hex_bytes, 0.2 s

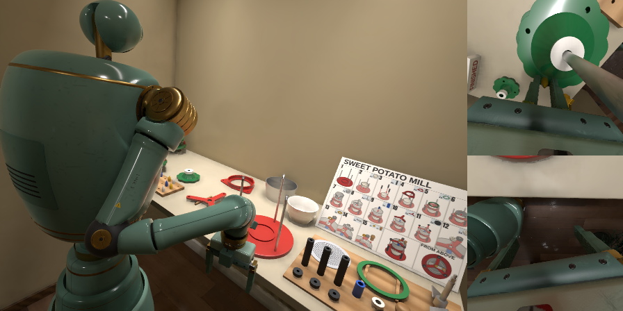R 44 509 473, 0 100 0, 91 0 -42, 110. L -451 394 1169, 0 100 0, -40 0 -91, 21. Base. Camera 508, 4 32 95, 99 -11 0

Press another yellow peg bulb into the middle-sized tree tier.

8008008008008008000008017FC7FA800800800CFF800800800
